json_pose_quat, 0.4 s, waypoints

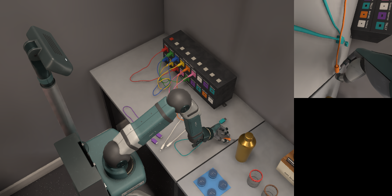R 642 -81 24, 54 -61 -59, 75 66 0, 13, tips 15 27 125, 15 66 125, 6 44 74. Base. Camera -115 -640 1497, 29 55 -78, 84 -54 -6
{"arm": {"position": [0.642, -0.081, 0.024], "rotation": [0.414, 0.366, 0.813, -0.187], "gripper": 0.013, "thumb": [0.015, 0.027, 0.125], "index": [0.015, 0.066, 0.125], "middle": [0.006, 0.044, 0.074]}, "base": [0.000, 0.000, 0.000]}

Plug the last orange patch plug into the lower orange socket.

{"arm": {"position": [0.642, -0.081, 0.012], "rotation": [0.422, 0.360, 0.810, -0.189], "gripper": 0.004, "thumb": [0.015, 0.034, 0.124], "index": [0.015, 0.061, 0.125]}}
